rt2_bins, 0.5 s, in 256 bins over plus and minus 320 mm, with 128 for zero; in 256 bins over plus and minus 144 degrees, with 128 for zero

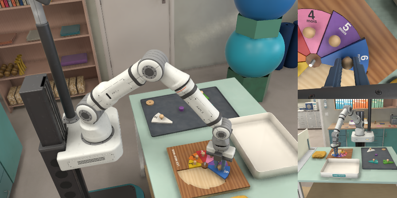R 585 -280 57, 4 -3 -100, 76 -64 6, 20. Base. Camera 199 -983 1005, 10 80 -59, 98 -18 -6

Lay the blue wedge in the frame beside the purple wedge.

0 129 128 125 130 130 128 232 128 128 128
